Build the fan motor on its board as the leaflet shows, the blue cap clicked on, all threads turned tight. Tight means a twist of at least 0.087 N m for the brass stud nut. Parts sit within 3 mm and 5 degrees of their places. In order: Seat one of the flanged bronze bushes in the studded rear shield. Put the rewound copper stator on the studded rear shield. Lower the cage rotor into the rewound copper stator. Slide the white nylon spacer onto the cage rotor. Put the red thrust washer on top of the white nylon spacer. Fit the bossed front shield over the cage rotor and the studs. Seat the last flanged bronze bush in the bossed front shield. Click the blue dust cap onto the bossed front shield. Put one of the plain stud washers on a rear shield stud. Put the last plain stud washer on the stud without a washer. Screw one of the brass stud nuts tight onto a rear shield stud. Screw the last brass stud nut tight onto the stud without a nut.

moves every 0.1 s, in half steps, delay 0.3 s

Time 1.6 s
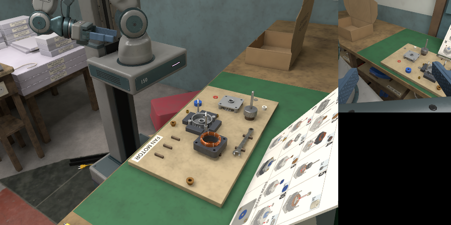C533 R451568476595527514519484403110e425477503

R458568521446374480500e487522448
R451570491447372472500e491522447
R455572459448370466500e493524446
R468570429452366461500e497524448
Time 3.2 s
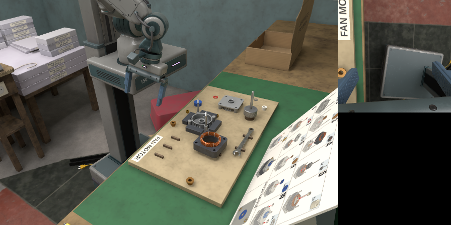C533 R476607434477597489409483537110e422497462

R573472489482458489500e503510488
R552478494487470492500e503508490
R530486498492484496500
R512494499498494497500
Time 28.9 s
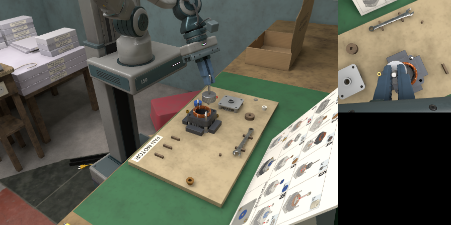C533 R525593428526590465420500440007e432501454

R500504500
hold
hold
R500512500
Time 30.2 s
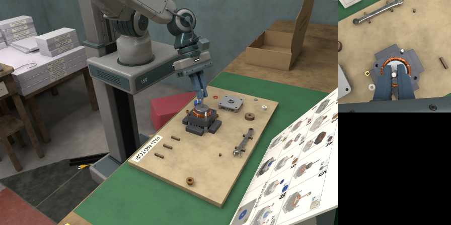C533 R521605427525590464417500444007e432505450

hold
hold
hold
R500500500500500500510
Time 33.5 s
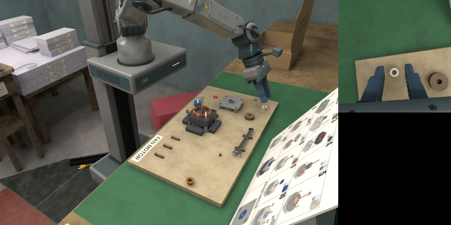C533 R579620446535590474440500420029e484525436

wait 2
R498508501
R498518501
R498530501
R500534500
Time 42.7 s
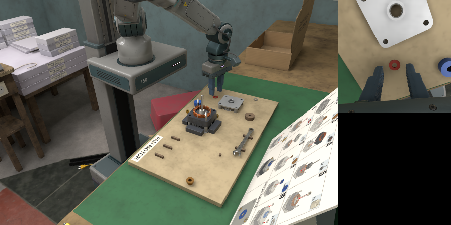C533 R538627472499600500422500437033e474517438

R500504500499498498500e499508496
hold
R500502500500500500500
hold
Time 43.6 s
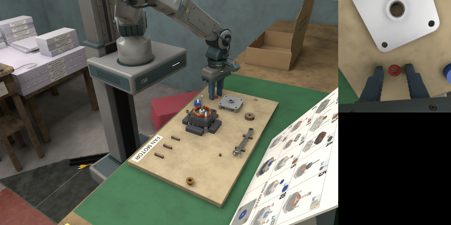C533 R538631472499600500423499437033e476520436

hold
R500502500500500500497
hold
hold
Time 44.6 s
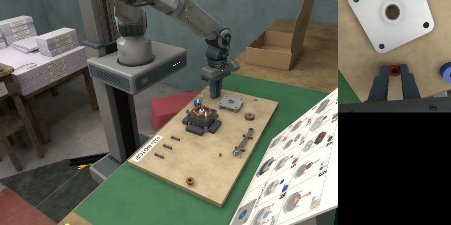C533 R538629470499600500421499439017e474519437

R466434419500516500500e419474517
R466434419500516500500e428476520
R467434420500516500500e436478521
R468436422500516500500e444482521
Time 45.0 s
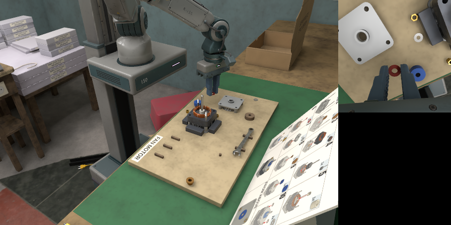C533 R532617456499600500415500447017e459512439

R471446430498516501500e457488519
R476462443498516501500
R485488466500514500500
R493508483500508500500
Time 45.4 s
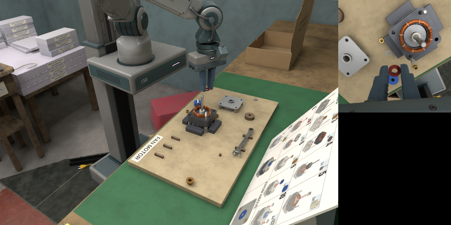C533 R525603440500600501409500458017e444508444

R499512496500504500500
R502506499
hold
hold
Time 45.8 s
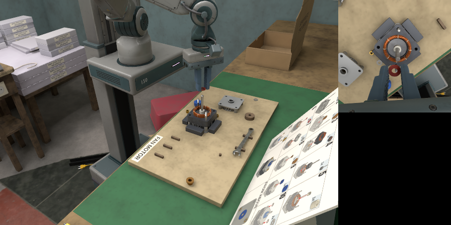C533 R521599431500600500406500466017e440507445

R499502496
R499504491
R498506487
R498506487
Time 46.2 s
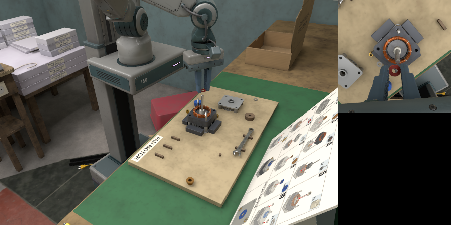C533 R521600431500600500406500467017e441508445

R499510491
R498516497
R500528500
R500538500
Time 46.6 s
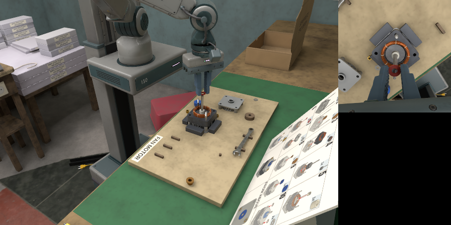C533 R521601429500600500406500467017e441509444

R500548500
R500552500e512526479
R500544500e509524481
R501530502e506516488
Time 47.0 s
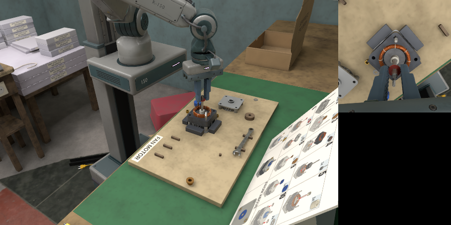C533 R521608428500600500406500467017e442511442

R500514500e504506495
R500504500e502502499
hold
hold
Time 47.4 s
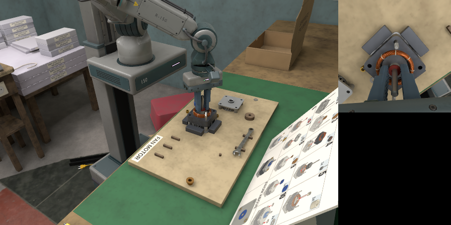C533 R521616428500600500406500467017e443516438

R500500500500500500507
hold
hold
hold
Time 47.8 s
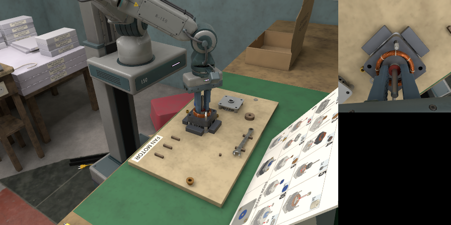C533 R521616428500600500406500467017e444516438

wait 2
R500486500
R500468500
R500442500498494501500
R502424503498486501540e485470523
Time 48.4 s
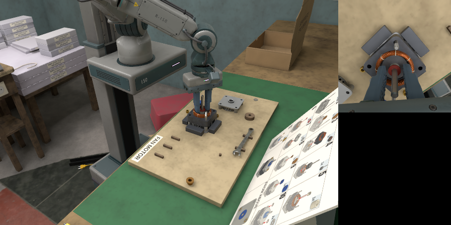C533 R521616428500600500406500467024e444516438

R510424510496478498540
R521438519492472496540
R538466532487468492530
R552492544482468489500
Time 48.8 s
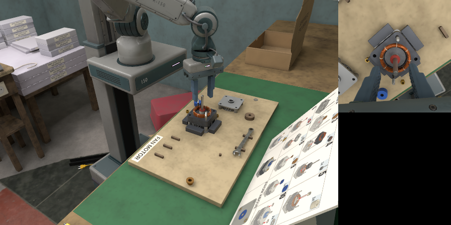C533 R521603429500600499408499461057e442511442

R564520555479468485500e537490500
R575536562477468482500e554494496
R580544566476468478500e565498495
R575546566478468476500e567502493
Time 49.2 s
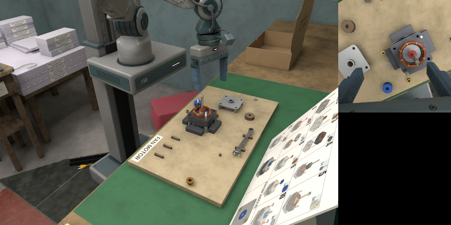C533 R530598436507599489419500441094e443506446

R561550557485468479500e557518483
R544554540491470484500e543534474
R524548522496474491500e524538472
R510536510498482497500e512532479
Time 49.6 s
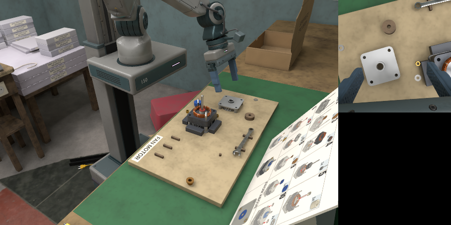C533 R546607449526594477435499424094e456505445

R502520503499492498500e505518489
hold
hold
hold
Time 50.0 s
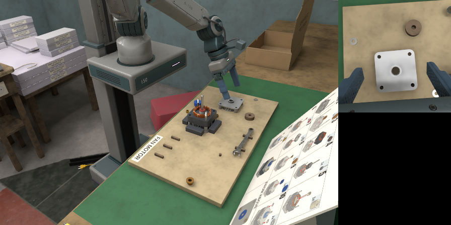C533 R550616454535591479448500415094e463512440

R500510500
R500524500
R502538499
R500544500
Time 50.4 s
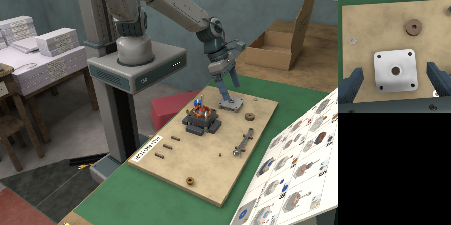C533 R550617454535591478448500415094e463513439

R500540500
R500530500e508530484
R500518500e502520489
Re499508496
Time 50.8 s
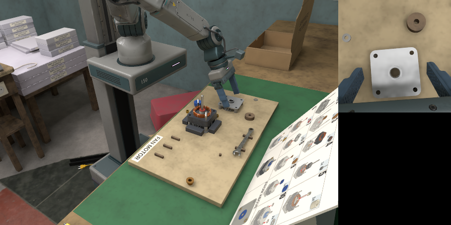C533 R550625454535591478448500415094e465518436

hold
hold
R500498500500500500476
hold
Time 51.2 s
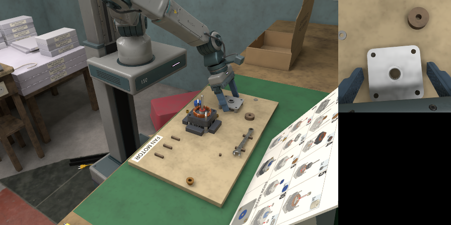C533 R550628454535591478448500415094e467522434

R500500500
hold
hold
R500500500500500500493
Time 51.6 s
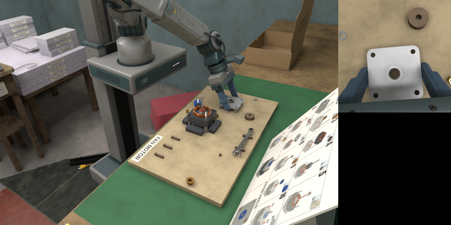C533 R550628454535591478448499415075e466522434

R500500500500500500504
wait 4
R499488498
R496474498
R489456495
R480442490e460448529
R462434478500502500500e437442536
R443434470e417438546
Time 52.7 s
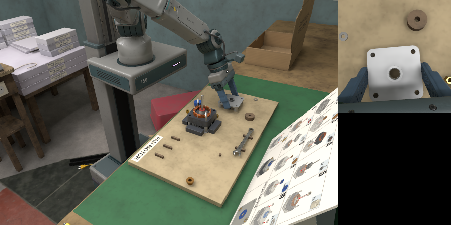C533 R550626453535591478448500415075e465519435

R431436463500502500500e408440554
R429438463500502500500e405448559
R429438460500502500500e406458561
R430442462500502500500e408472560
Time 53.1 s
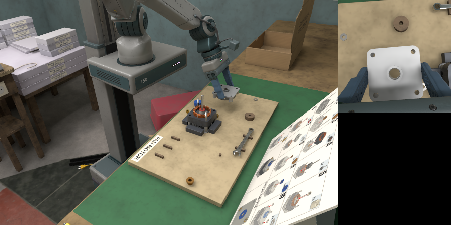C533 R543613449535591478447500415075e453507443

R439454468500502500500e420488546
R452470475500502500500
R473492483
R489508491
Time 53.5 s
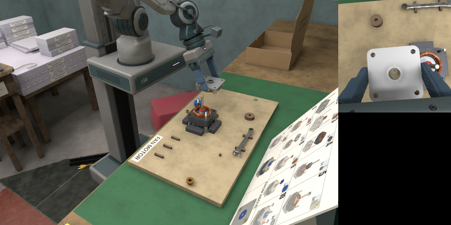C533 R527599441535591478446500416075e433498456

R498512497
hold
hold
hold
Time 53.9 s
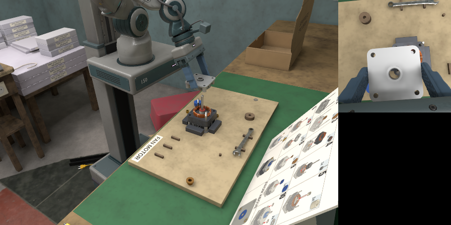C533 R521597437534591478445500416075e425498459

R502502486
R503508470500502500500
R503522456
R504534450
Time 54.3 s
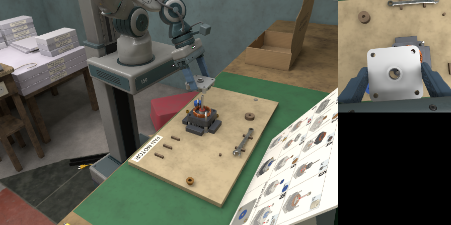C533 R521597437534591478445500416075e425499459

R503540466
R501540487
R499532498
R500524500
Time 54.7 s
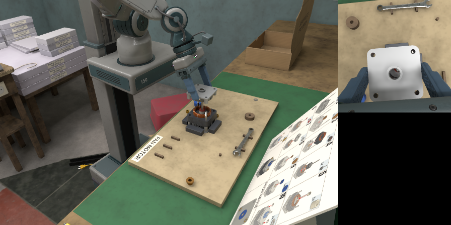C533 R521603428534591478445500417075e426503454

R500528500e504520482
R501534502
R500534500
R500526500
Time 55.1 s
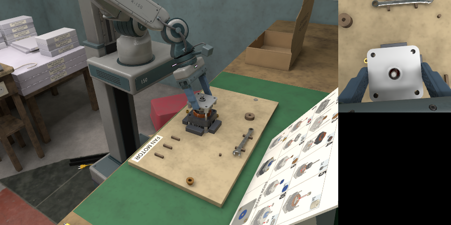C533 R521610427534591477444500417075e428506450

R498514501
hold
hold
R500500500500500500510
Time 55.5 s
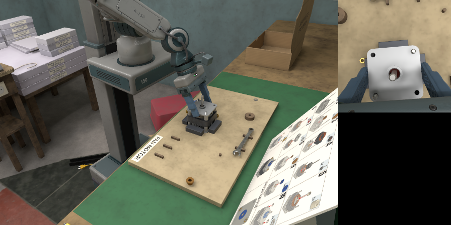C533 R521616428534591477444500417075e430511446

R500500500500500500508
hold
hold
hold
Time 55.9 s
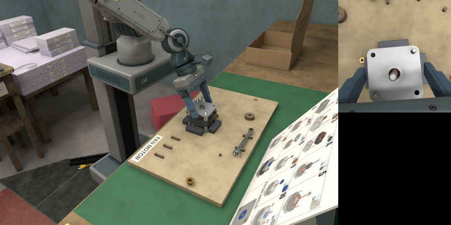C533 R521616428534591477444500417085e430511445

hold
R500486500
R500468500
R500442500500506500500e493462535
R499424496500514500460e492454543
R497422485501524502460e497454544
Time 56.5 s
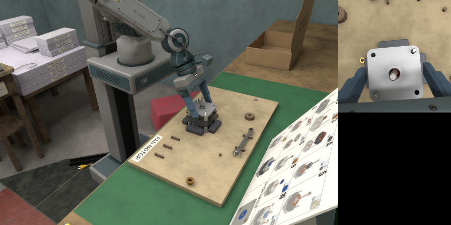C533 R521616428534591477444500417083e430510446

R493432473504532505460e503464535
R489458454507534507486e511482515
R484484437509536509500e516502491
R480514418511536509500
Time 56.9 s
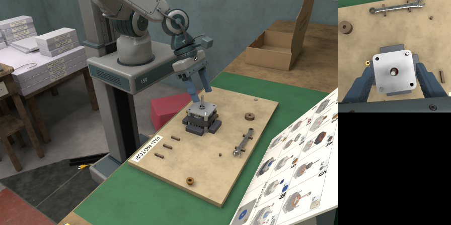C533 R521601426531591474437500423047e428501454

R480534408514536509500
R478544402515536511500
R478546402515536511500
R478544402516536508500e526564444
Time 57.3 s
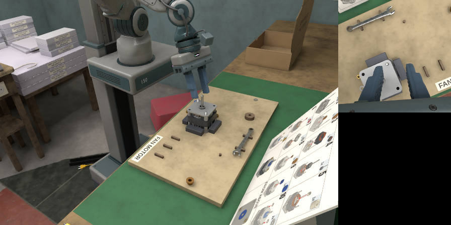C533 R518597414519595474419500441033e431501453

R478544402517536507500e524572445
R477546400516536505500
R479544404516536505500
R483540411517536503500
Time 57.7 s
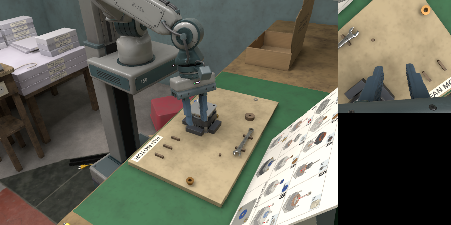C533 R513606394507598482407500464033e437513442

R485534422514534502500
R488526442510526500500
R493516463506518501500
R496508481503510500500
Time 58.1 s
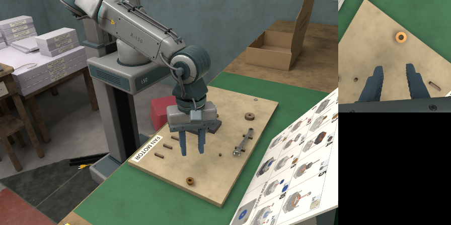C533 R509615374500600495401500490033e445528432

R500502493500504500500
R500500500
hold
hold
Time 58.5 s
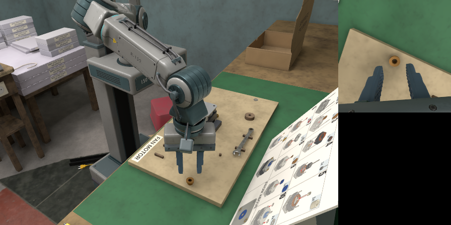C533 R507619365500600501400499505033e450537428

R500508500
R500518500
R501530502
R501534502e498522494
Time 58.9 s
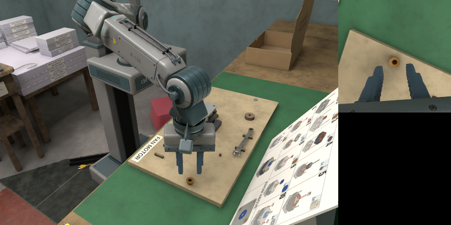C533 R507620365500600501400500505033e450536428

R498532501e496520495
R497524500e498514497
R500512500e499506498
hold
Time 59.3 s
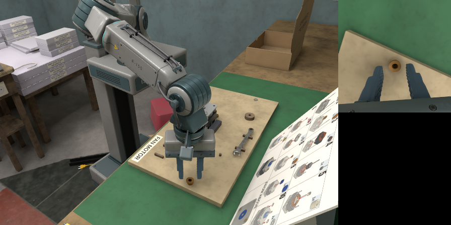C533 R507625365500600501400500505033e450539427

hold
hold
R500500500498500501476
hold
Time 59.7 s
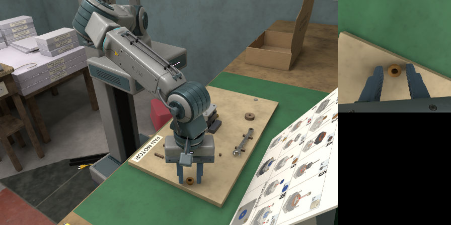C533 R507628365500600501400500505033e450541426

R500498500500500500500
hold
hold
hold
R503492508
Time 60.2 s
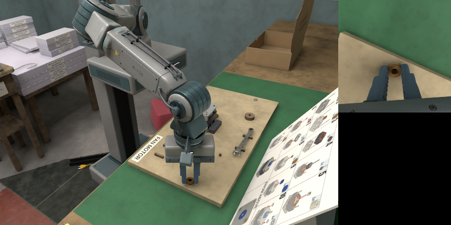C533 R507628365499600500400499505019e450541427

R504484519500496500500
R508474539500494500500
R514468557500492500500
R520460575500492500500
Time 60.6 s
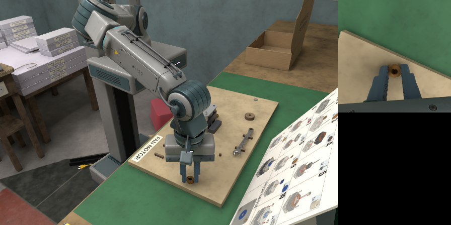C533 R507627366499600500400499505018e450541427

R522454585500492500500e480444524
R521452591502492499500
R520454589502492499500
R523454590503492500500
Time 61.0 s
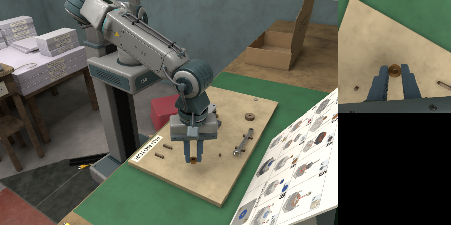C533 R510620379499600499400499499018e447531430

R523454590501492502500
R523452590500492500500
R522454588502492499500e496456532
R520458579503490500500e497464527
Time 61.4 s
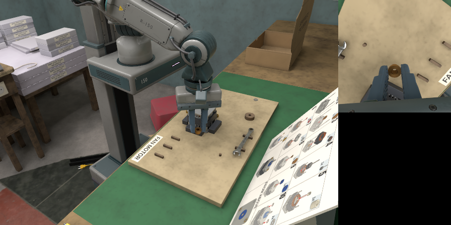C533 R515610398500600500400500493018e444519436

R517466567503492500500e499470523
R514474549500494500500
R509482533500496500500
R505492516
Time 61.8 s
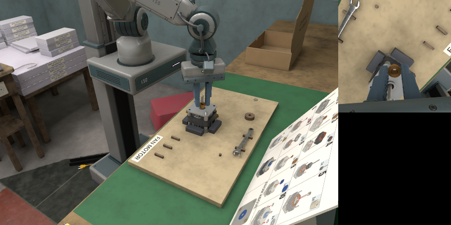C533 R520601415500600500401500487018e444509443

hold
hold
hold
R499500513
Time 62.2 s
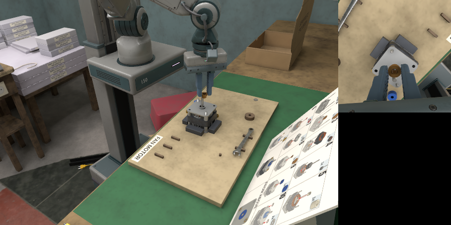C533 R521598421499600500401500484018e444504446

R498502524
R496504535
R497506534
R499510523
R499516508
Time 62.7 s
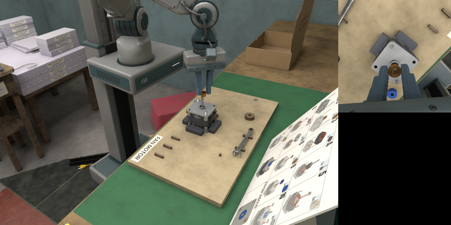C533 R521598424500600500401500484018e444503447

R500526500
R500534500
R500538500
R500538500
